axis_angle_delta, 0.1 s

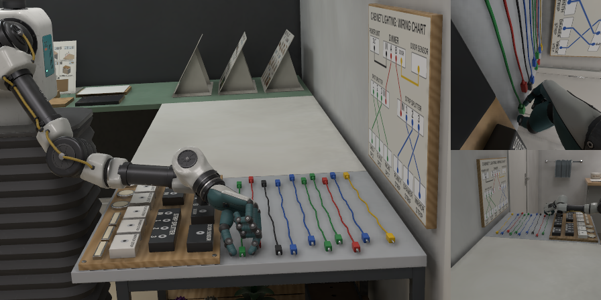R 586 -552 833, 0 -75 -67, 100 0 0, 11, tips 15 28 125, 15 65 125, 6 44 75, -10 40 66, -22 39 59. Base. Camera 602 -1778 1363, -3 97 -25, 100 2 -6

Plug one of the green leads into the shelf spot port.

position: 0.0 0.8 -0.7; rotation: 0.57 -0.31 0.76 0.4; gripper: 1.1; thumb: 0.0 0.0 0.0; index: 0.0 0.1 0.0; middle: 0.0 0.0 0.0; ring: 0.0 0.0 0.0; little: 0.0 0.0 0.0
base: 0.0 0.0 0.0
